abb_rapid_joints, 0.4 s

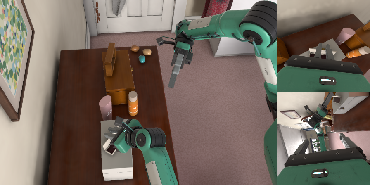R joints 152 1 135 116 77 109 -61, 484 -322 1402, 33 92 -21, 1 -23 -97, 110. L joints 90 7 -79 83 -127 62 46, 719 -164 1296, 65 -45 -61, -57 -82 -1, 15. Torso joints 787. Camera 645 340 2246, -3 -58 -81, -100 4 1
T_ROB_R: MoveAbsJ [152.1,1.3,134.7,116.1,76.7,108.5,-61.0], vmax, fine, tool0;
T_ROB_R: g_MoveTo 110.0;
T_ROB_L: MoveAbsJ [90.3,6.8,-78.7,82.6,-127.2,62.1,46.2], vmax, fine, tool0;
T_ROB_L: g_MoveTo 14.7;
Set_torso [787.2];

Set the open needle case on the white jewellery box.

T_ROB_R: MoveAbsJ [152.1,1.3,134.7,116.0,76.8,108.5,-60.9], vmax, fine, tool0;
T_ROB_L: MoveAbsJ [90.4,6.7,-78.6,82.2,-126.4,62.3,45.9], vmax, fine, tool0;
T_ROB_L: g_MoveTo 29.8;
